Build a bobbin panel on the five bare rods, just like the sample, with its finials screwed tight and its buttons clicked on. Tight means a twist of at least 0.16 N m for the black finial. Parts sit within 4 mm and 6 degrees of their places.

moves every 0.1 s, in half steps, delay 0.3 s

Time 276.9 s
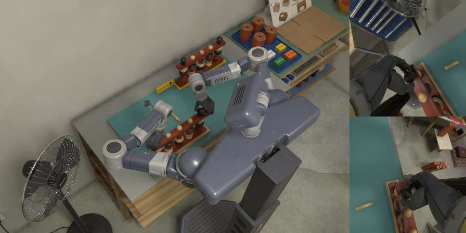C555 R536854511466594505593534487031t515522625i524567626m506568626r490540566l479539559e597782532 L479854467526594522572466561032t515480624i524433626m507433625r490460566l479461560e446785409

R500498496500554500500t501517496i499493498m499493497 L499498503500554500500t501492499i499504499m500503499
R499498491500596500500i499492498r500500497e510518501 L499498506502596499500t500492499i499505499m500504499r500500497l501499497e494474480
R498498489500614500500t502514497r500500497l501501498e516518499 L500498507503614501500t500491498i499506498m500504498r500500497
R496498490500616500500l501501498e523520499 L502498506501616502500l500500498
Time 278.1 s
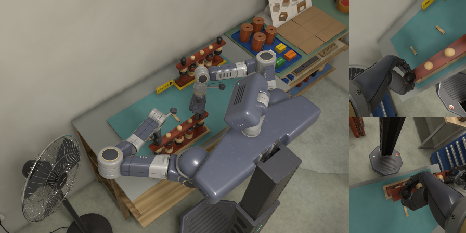C555 R535854511513594531463534413028t515524624i525567625m506567625r490541558l479541553e610788532 L480854468515594468539465415029t515478624i524434625m506433625r491459558l479459552e444777395

R496498505500606500500e510490496 L508500495502608499500e500518507
R498498504500608500500 L507500493503610501500e500526514
R500498504502610499500e508518497 L506498491501610502500e500524522
R502498506502612499500 L505498492500610500500e502518529
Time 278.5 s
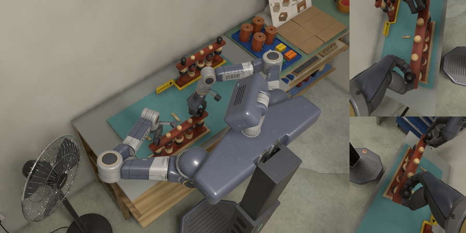C555 R534854511532594512412534467028t515524624i524566625m506566625r490542557l478541551e616786531 L480854468488594468465465413029t515477624i524435625m506433625r490458556l478458551e443780394

R502498506502614499500 L504498491500612500500e503516531
R505498504502614499500 L502500489500616500500e505514537
R507498503502616499500 L501500490500618500500e506504543
R507498503502616499500 L499498491501616502500e507496541
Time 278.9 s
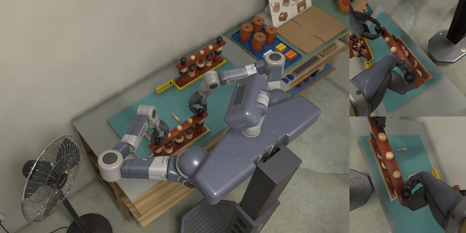C555 R534854512530594483417535544027t514524624i524566625m505566625r490542556l478541551e616788530 L481854468468594488412466467029t515477624i524435625m506433625r490458556l478458551e444784399

R508498502502614499500e460512504 L497498492501614502500e505494537
R510498501502612499500e456514502 L496498493500614500500t498487497i499506499r500499500e509492532
R509498499501614497500t505515496i498493498r500501499e456518502 L496498493500614500500e505488530
R510498496499616498500e458514501 L494500494501614502500e506484525
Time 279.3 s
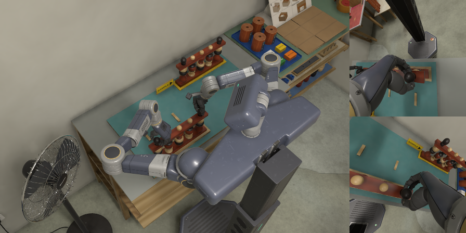C555 R535854512502594465491535593027t514524624i524566625m505567625r490542556l478541551e610791531 L481854467473594521425466556029t516478624i524435625m506434625r490458556l478458551e445784407

R507498496501594497500t503508498i499496499m500497499e466498503 L495498496501594502500t499493499i500503499m500503499e504486517
R503498498501550497500t500501500i500499500m500499500r500499500e479496501 L499498498501550502500t500499500i500500499m500501500
R501498502502494499500t499498500i501501500m500501500 L502500499501494502500t500501500i500499500m500499500
R499498503500434500500t499497500i500502500m500502500e515478502 L504500500499436503500t500503500i500498500m500497500
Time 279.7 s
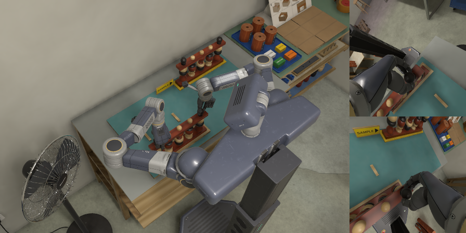C555 R535854512478594472556535575028t515524624i524567625m505567625r490543556l478541551e602793532 L480854467494594534482466592029t515477624i524434626m506434625r490457556l478458551e446782411

R497498502500396500500t500497500i500504500m500503500 L508498502498398501500t500504500i500497500m500496500e496516486
R496498500502386499500t500497500i500504500m500503500 L508498502500386500500i500497500e495510482
R494500499502384499500m500503500e532474498 L507500503500384500500t500501500
R493498497500384500500t500499500i500503500r500500503l500499502 L503498505500384500500t500499500i500496500m500498500r500501502l500501501
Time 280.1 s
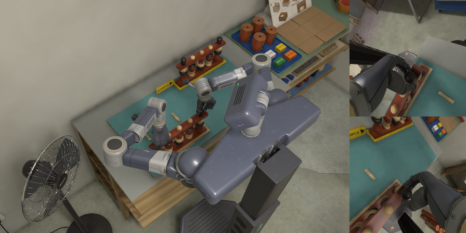C555 R535854512485594469540535585033t514521624i524568625m505569625r490542556l478541551e605789532 L480854467487594531464466587034t515480624i524432625m506431625r490457556l478458551e446783410

R495498496500384500500t501500500m501502500r500499504l501497503e535484495 L503498505500384500500m500498500r500503503l500502504
R496500493500384500500l501498505 L503500505500384500500m500498500r500502506l501502506
R497500492500386500500t501501500r500498503e521490496 L499500506500386500500i499499500e496500467
R499500491501388502500r500498503l500500503e515494498 L499500506500388500500m500499500r500500503
